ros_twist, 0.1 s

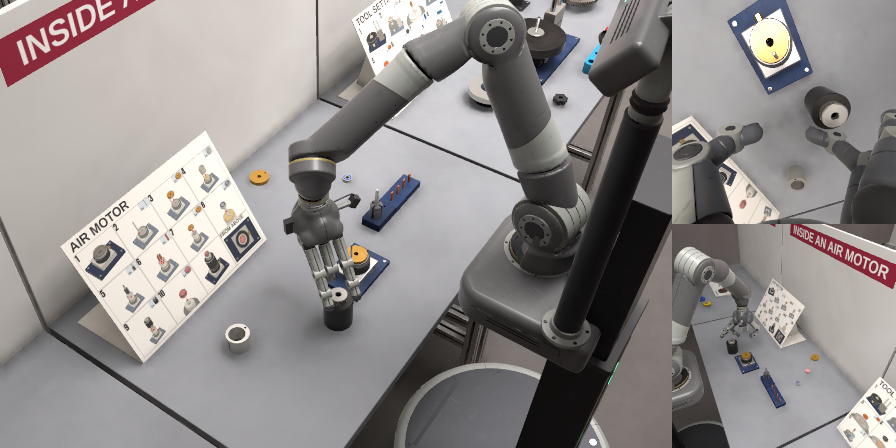R 448 240 115, -1 -2 -100, -88 48 1, 53, tips 0 -39 162, 30 123 159, 0 37 164, -30 122 159. Base. Camera -190 1100 1311, 40 -58 -71, -82 -57 1

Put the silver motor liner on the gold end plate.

twist: {linear: {x: 0.070, y: 0.236, z: 0.001}, angular: {x: 0.00, y: 0.00, z: 0.00}}
gripper: {position: 0.053}
thumb: {thumb_x: 0.000, thumb_y: 0.000, thumb_z: 0.000}
index: {index_x: 0.000, index_y: 0.000, index_z: 0.000}
middle: {middle_x: 0.000, middle_y: 0.000, middle_z: 0.000}
ring: {ring_x: 0.000, ring_y: 0.000, ring_z: 0.000}
cmd_vel: {linear: {x: 0.000, y: 0.000}, angular: {z: 0.00}}
